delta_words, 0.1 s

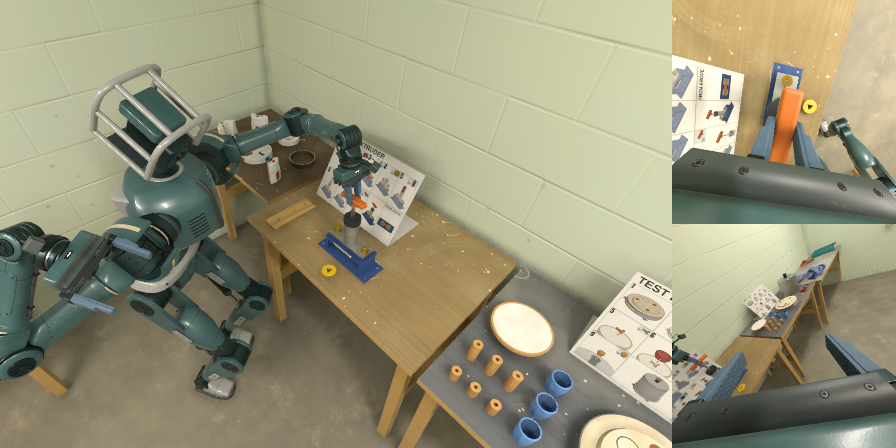R -387 570 424, 94 29 -20, -26 20 -94, 110. L 73 746 886, 11 98 -13, -75 0 -67, 25. Base. Camera 1022, 2 70 72, 100 -2 0

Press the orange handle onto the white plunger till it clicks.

R right 0 L down 6 tipaway 0 close 13 B500500500
